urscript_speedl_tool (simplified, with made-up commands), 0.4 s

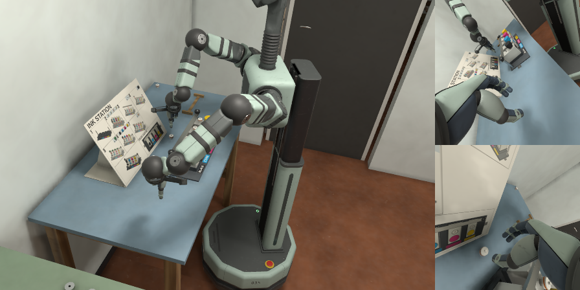R -151 951 1444, 0 100 0, -8 0 100, 37, tips 12 14 105, 20 64 105, 5 64 105, -8 34 55. L -127 853 889, 0 100 0, 8 0 -100, 39, tips 13 -14 105, 20 -65 105, 5 -65 105, -8 -34 56. Base. Camera 1864, 4 59 80, 100 -7 0

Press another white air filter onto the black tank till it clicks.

right: speedl(in_tool([0.000, 0.002, 0.049, 0.00, 0.00, 0.00]), a=5)
right: rq_move(137)
right: set_thumb([0.000, 0.000, 0.000])
right: set_index([0.000, 0.000, 0.000])
right: set_middle([0.000, 0.000, 0.000])
right: set_ring([0.000, 0.000, 0.000])
left: speedl(in_tool([0.000, 0.000, 0.000, 0.00, 0.00, 0.00]), a=5)
left: rq_move(134)
left: set_thumb([0.000, 0.000, 0.000])
left: set_index([0.000, 0.000, 0.000])
left: set_middle([0.000, 0.000, 0.000])
left: set_ring([0.000, 0.000, 0.000])
set_base([0.000, 0.000, 0.000])
